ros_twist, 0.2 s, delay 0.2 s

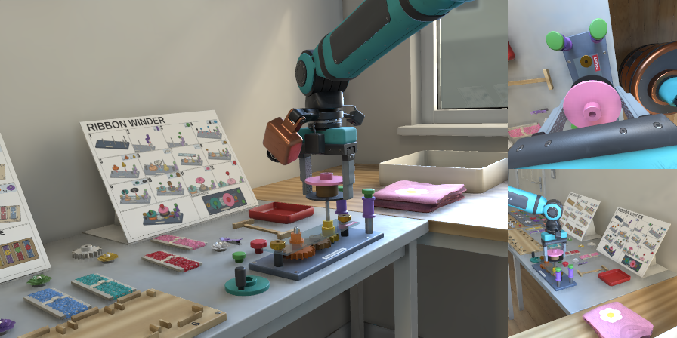R 566 -238 115, 0 0 -100, -100 -8 0, 81. Camera -60 538 311, 72 -68 -15, -69 -72 -6

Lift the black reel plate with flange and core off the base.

twist: {linear: {x: -0.060, y: -0.164, z: 0.064}, angular: {x: 0.00, y: -0.01, z: -1.41}}
gripper: {position: 0.071}
